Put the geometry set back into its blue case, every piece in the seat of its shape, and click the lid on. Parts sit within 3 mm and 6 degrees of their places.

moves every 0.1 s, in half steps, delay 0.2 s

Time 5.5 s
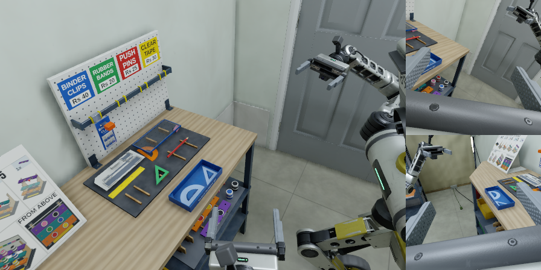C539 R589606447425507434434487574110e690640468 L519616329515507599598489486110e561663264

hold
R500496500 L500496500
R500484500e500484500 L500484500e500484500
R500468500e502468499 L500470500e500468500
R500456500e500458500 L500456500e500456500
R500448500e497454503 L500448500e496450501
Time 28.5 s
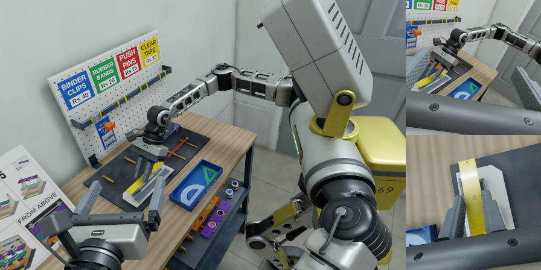C539 R446660390466580450417499556023e517608467 L466588327506507600599489495110e513636266

hold
hold
hold
R491516505
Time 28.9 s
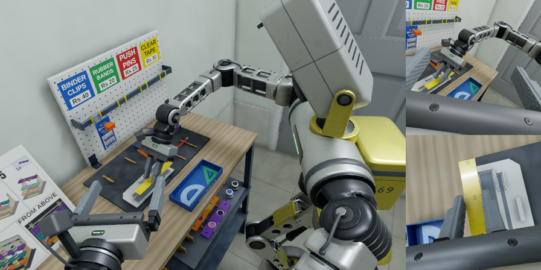C539 R452658388467580450417500555023e518607469 L466588327506507600599489495110e513636266

R485534513
R479550519
R477554520
R484546512
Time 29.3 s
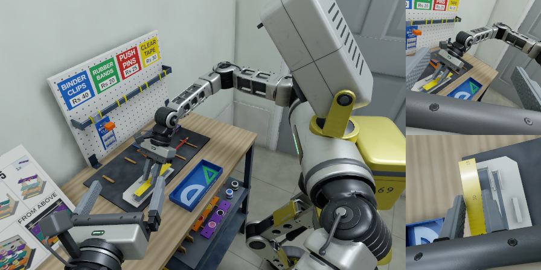C539 R450663389467580450417500555023e518609469 L466588327506507600599489495110e513636266

R495534503
R500522500
R500512500500500500510
R500504500500500500506
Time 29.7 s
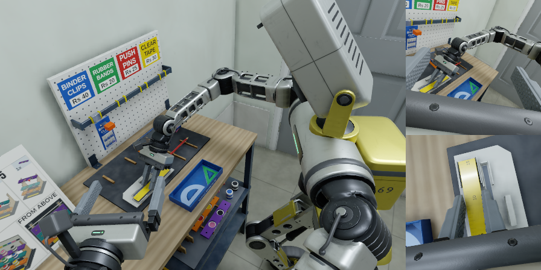C539 R447671391467580450417500555023e518614467 L466588327506507600599489495110e513636266

hold
hold
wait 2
R500478500
R499458507e500474504
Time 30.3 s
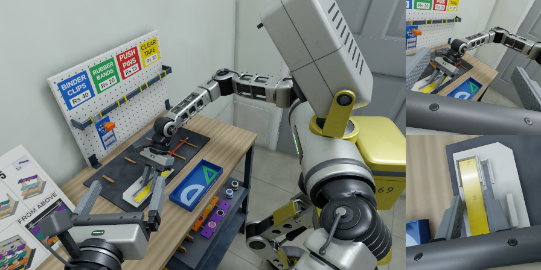C539 R447672391467580450417500555029e518615467 L466588327506507600599489495110e513636266

R498448533502500499500
R498456565503500498506
R498466591503500498500
R497474605503500498521
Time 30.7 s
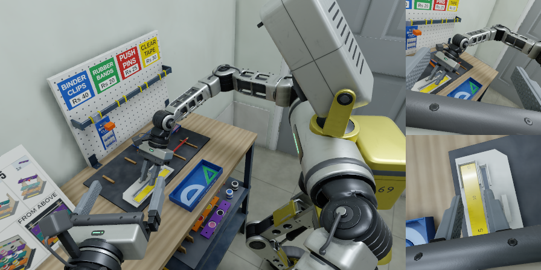C539 R447665394467580450417500555029e519611469 L466588327506507600599489495110e514635266

R498478609503500498500
R499480611503500498524
R499480611503500498500
R498482609504500495523
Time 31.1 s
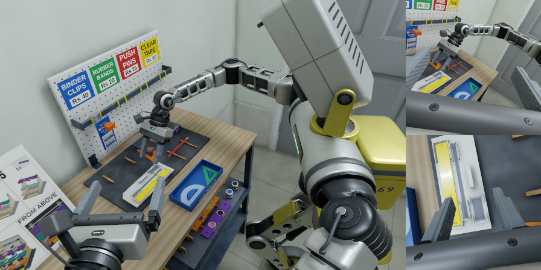C539 R447659415468582452417500555051e527609478 L466588327506507600599489495110e514636266

R498482609
R497480605503500498511
R499484583503500498500
R499490558503500498500
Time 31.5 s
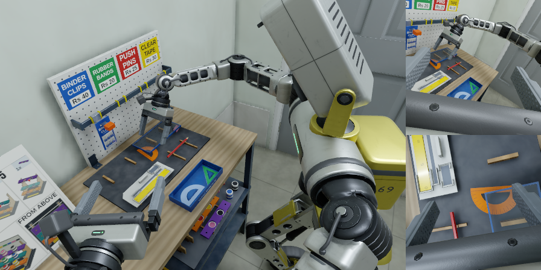C539 R447655439470584454417500555099e533608483 L466588327506507600599489495110e514635266

R498496529
R499498510
hold
hold
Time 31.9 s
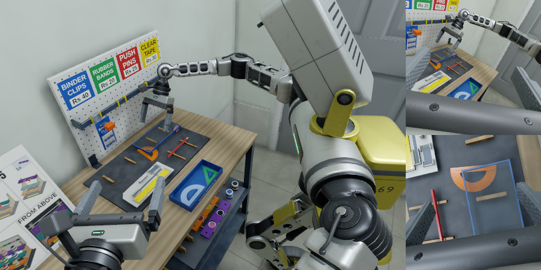C539 R446652452471585456416500555110e534608484 L466588327506507600599489495110e514635266

R497514511
R498530524
R497542536
R495546540
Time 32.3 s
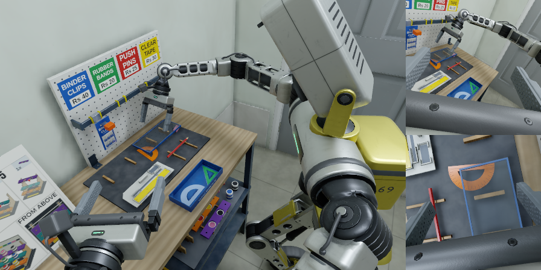C539 R446654454471585456417500555110e534608484 L466588327506507600599489495110e514635266

R495548535
R497548527
R499544514e498512497
R500538504e496508498
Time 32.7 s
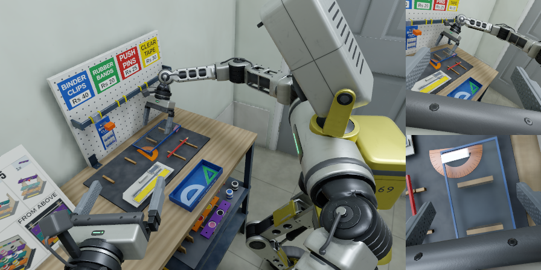C539 R445664462471585456416500555110e533612483 L466588327506507600599489495110e514635266

R500528500
R500520500
hold
hold
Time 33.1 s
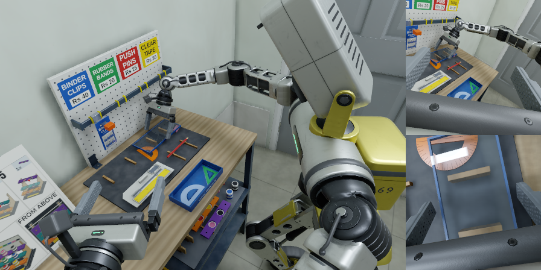C539 R445671463471585456416500555110e533615482 L466588327506507600599489495110e513636266

R500500500500500500476
hold
hold
hold
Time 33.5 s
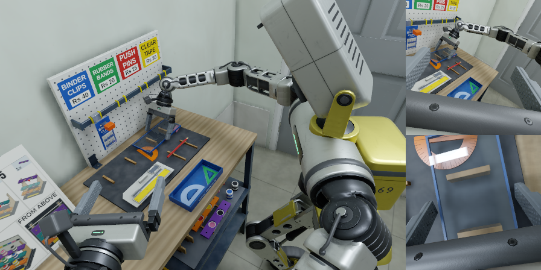C539 R445672463471585456416500555096e532615482 L466588327506507600599489495110e513636266

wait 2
R500480500
R508460498
R536452491
R571462483
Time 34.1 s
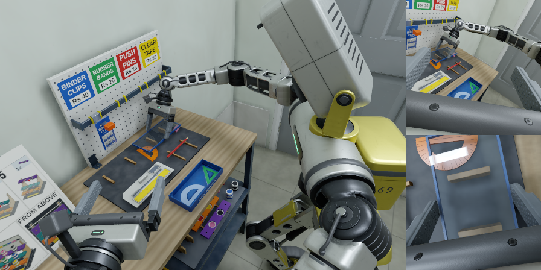C539 R445669463471585456416500555096e533615482 L466588327506507600599489495110e513636266

R594474479
R603484474
R604494473
R607500474
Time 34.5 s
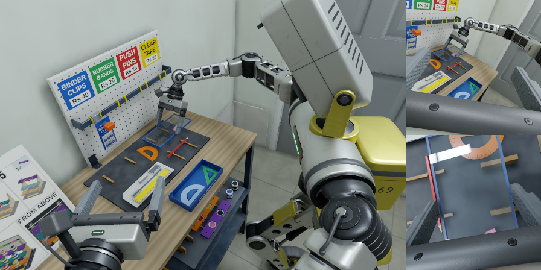C539 R461662459470585456417499555096e546611491 L466588327506507600599489495110e513636266

R607506474
R607512474
R605516475
R605516475
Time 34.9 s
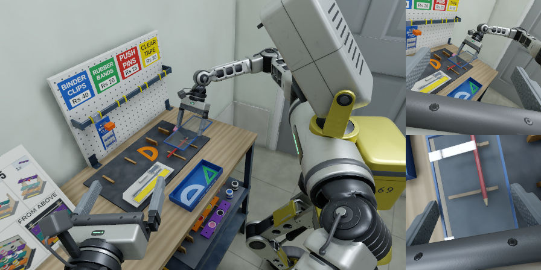C539 R483663453470585456417499555096e566609497 L466588327506507600599489495110e513636266

R605516475
R601518475
R577532482e566494490
R549544489
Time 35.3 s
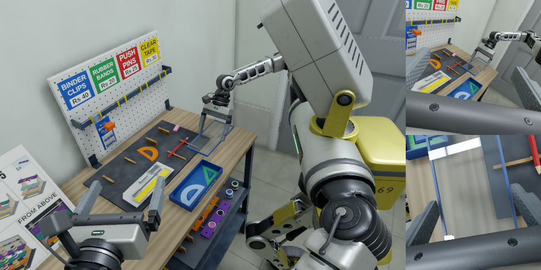C539 R505666448470585456417500555096e586607497 L466588327506507600599489495110e513636266

R522546494
R506540499
R500528500
R498514501500500500514
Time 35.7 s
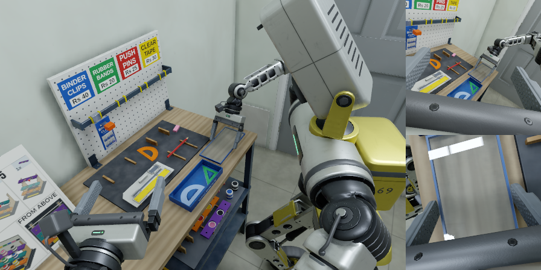C539 R515675446471585456416500555096e595606495 L466588327506507600599489495110e513636266

hold
hold
R500500500
hold
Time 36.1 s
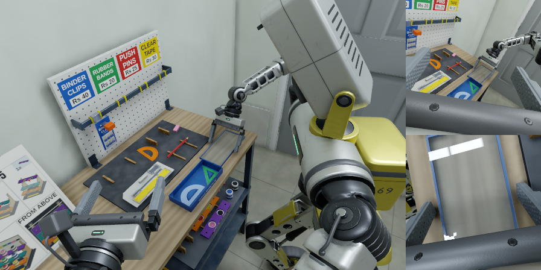C539 R514677446471585456417500555110e594607496 L466588327506507600599489495110e513636266

hold
R500480500
R498458501500502500500
R487448510500512500500
R473450518500522500500
R463460523499530503500
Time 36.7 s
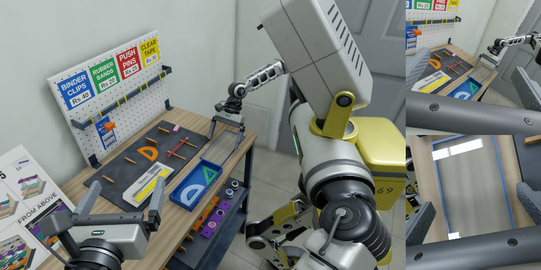C539 R514672446470585456417500556110e595606495 L466588327506507600599489495110e513636266

R457472526499536503497
R455480530499538503500
R453482531499538503495
R455486530498538501500
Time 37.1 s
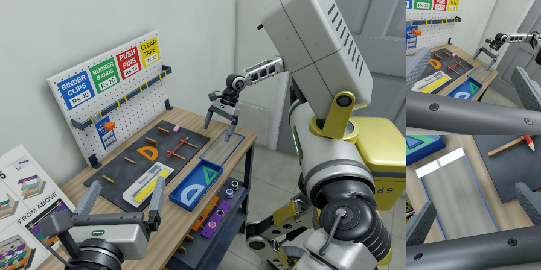C539 R506664451460584464433499574107e596606495 L466588327506507600599489495110e513636266

R455488530500538500493
R457492529501538502500
R458494531499538503491
R458496531499538503500
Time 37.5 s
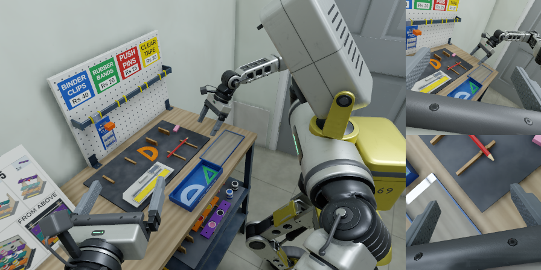C539 R496661458451584476456499590095e591607496 L466588327506507600599489495110e513636266

R458498531501538502491
R458500531501536502500
R458500531498536501491
R458500531498538501500
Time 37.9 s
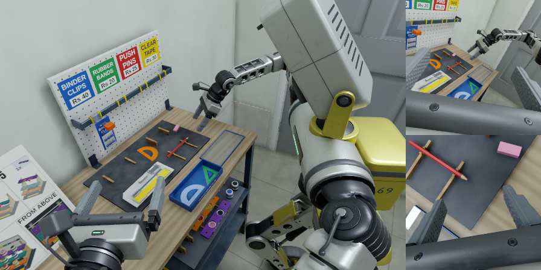C539 R487660464445583491482499598077e585608497 L466588327506507600599489495110e513636266

R460500532499538503490e460502502
R462500531501538502500e459500500
R464500530501536502496e456500500
R470500524500528500500e463500500
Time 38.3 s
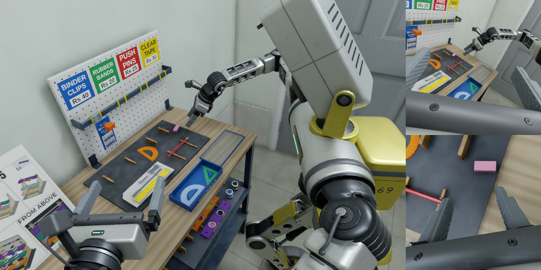C539 R478660471443582506509500600058e576609497 L466588327506507600599489495110e513636266

R479500516498520501500
R489498509
R497500502500504500500
hold
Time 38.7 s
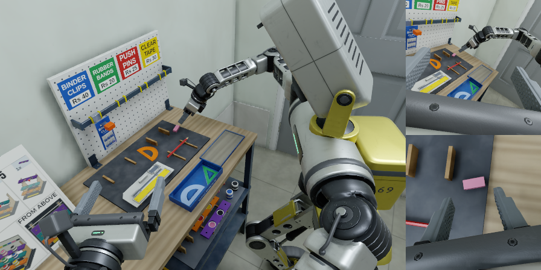C539 R473660476445582516528500596054e569609497 L466588327506507600599489495110e513636266

hold
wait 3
R503502501
hold
hold
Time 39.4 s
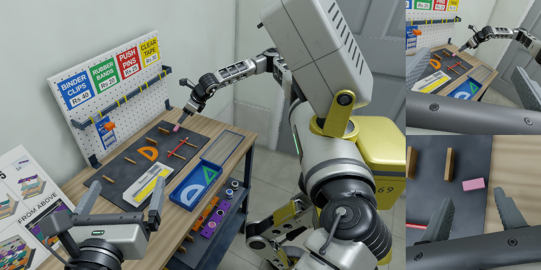C539 R473660476445582516528500596054e568609497 L466588327506507600599489495110e513636266

hold
R481510504
R464520509500502500500
R454530512500504500500
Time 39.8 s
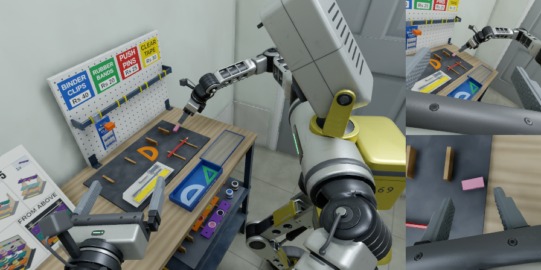C539 R473661476445582516528500596054e568609497 L466588327506507600599489495110e513636266

R454536512
R470542508
R490542503
R500532500
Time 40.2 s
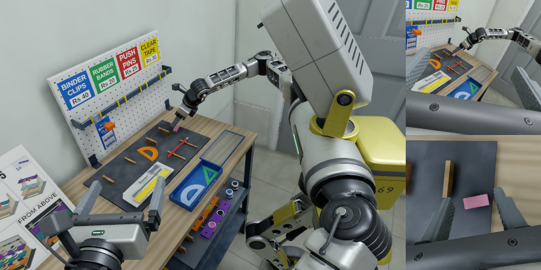C539 R463668478445582517530500595054e560611495 L466588327506507600599489495110e513636266

R500522500
hold
hold
hold
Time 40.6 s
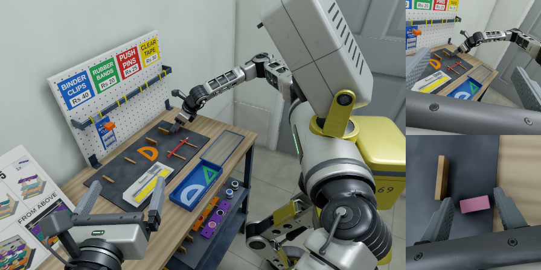C539 R463674478445582517530500595054e558613495 L466588327506507600599489495110e513636266

R500500500500500500481
hold
hold
hold
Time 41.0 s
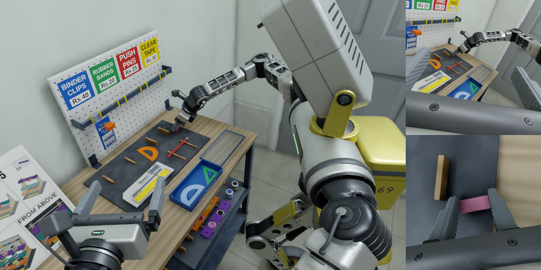C539 R463674478445582517530500595039e558613495 L466588327506507600599489495110e513636266

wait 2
R502480499
R501462493500502500500
R495452466500504500500
R491456436500508500500
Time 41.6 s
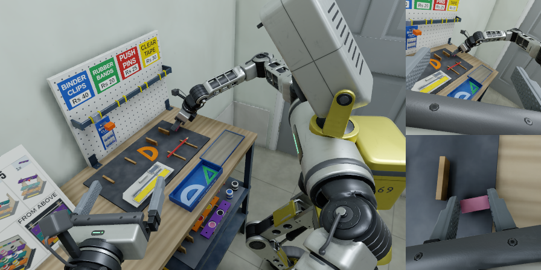C539 R463671478445582517530500595038e559613495 L466588327506507600599489495110e513636266

R490464414500510500500e447492484
R490472405500510500500e436494476
R488482398500512500500e428500470
R490488398500512500500e419502459
